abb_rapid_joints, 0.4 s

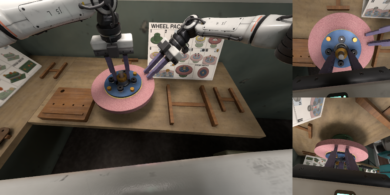R joints 98 28 -113 63 -27 68 92, 542 -54 133, -18 69 -70, -97 -26 0, 30. L joints 99 19 -90 82 -82 94 -115, 502 69 163, 1 0 -100, 4 -100 0, 46. Torso joints 385. Base. Head -5 54. Camera 142 -7 484, 58 -6 -81, -9 -100 0
T_ROB_R: MoveAbsJ [98.1,27.8,-113.3,63.1,-27.4,68.3,91.9], vmax, fine, tool0;
T_ROB_R: g_MoveTo 29.8;
T_ROB_L: MoveAbsJ [99.1,19.5,-90.1,81.8,-82.2,93.9,-115.2], vmax, fine, tool0;
T_ROB_L: g_MoveTo 46.1;
Set_torso [384.9];
Set_base [0.0,0.0,0.0];
Set_head [-5.4,54.0];

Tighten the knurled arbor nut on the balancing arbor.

T_ROB_R: MoveAbsJ [97.9,27.5,-113.5,63.0,-27.6,68.0,92.0], vmax, fine, tool0;
T_ROB_R: g_MoveTo 30.1;
T_ROB_L: MoveAbsJ [98.7,19.4,-89.5,81.6,-82.4,94.4,-126.6], vmax, fine, tool0;
T_ROB_L: g_MoveTo 38.2;
Set_base [0.1,0.0,0.0];
Set_head [-5.5,54.1];
